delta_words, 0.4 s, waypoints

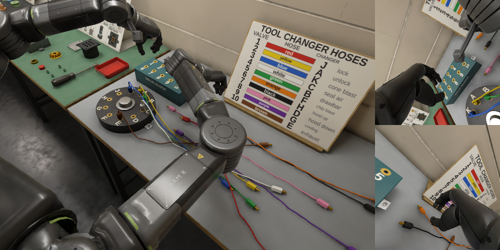R 102 549 668, 29 96 -5, 73 -19 66, 24, tips 16 27 124, 24 67 125, 6 66 125, -10 40 66, -21 39 59. L -136 422 755, -19 94 28, -83 0 -56, 26, tips 15 -26 124, 24 -67 125, 6 -67 125, -10 -40 66, -21 -39 59. Base. Camera 645, 0 73 68, 100 0 0

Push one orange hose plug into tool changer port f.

R right 24 down 12 away 18 tipaway 4 cw 10 tipleft 13 open 1t500501500i500500500m500500500r500500500l500500500 L right 0 close 1t500500500i500499500m500499500r500500500l500500500 B500500500
